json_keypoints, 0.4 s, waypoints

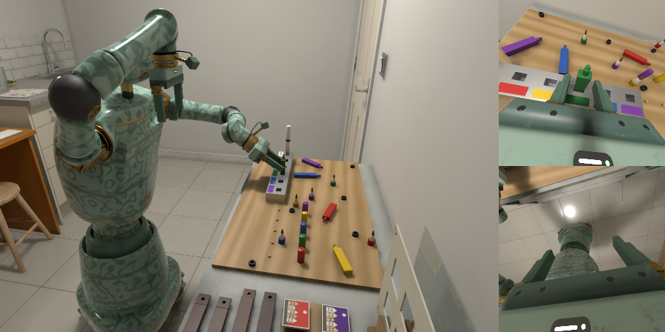R 378 -164 341, 0 0 -100, 0 -100 0, 110. L 661 93 81, 83 0 -56, 0 -100 0, 42. Base. Camera 762 -974 590, -18 88 -43, 98 20 -1
{"right": {"points": [378.0, -164.5, 461.0, 377.8, -99.5, 341.1, 377.8, -229.5, 341.0]}, "left": {"points": [562.2, 92.8, 148.5, 661.4, 61.5, 81.0, 661.4, 123.9, 81.0]}, "base": [0.0, 0.0, 0.000]}

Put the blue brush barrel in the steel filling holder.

{"right": {"points": [377.7, -164.7, 461.2, 377.6, -99.6, 341.2, 377.6, -229.6, 341.2]}, "left": {"points": [546.3, 94.3, 172.5, 644.5, 63.2, 103.5, 644.6, 125.7, 103.6]}, "base": [0.0, -0.1, 0.001]}
